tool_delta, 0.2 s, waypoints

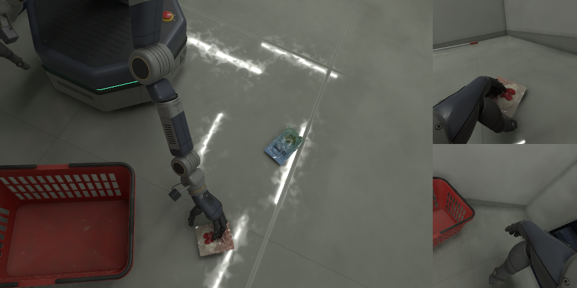R -442 692 488, 2 100 -6, -93 0 -36, 96, tips 15 -12 123, 21 106 124, 4 106 125, -13 107 122, -28 104 102. L 80 1072 200, -13 86 -49, -88 13 46, 72, tips 15 -6 125, 21 -92 126, 4 -94 125, -13 -93 121, -28 -95 107. Camera 1097, 10 90 42, 99 -11 0

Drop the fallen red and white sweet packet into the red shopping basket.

R500500500500500500500 L502498499500500500479t500488500i500511500m500512500r500513500l500510502
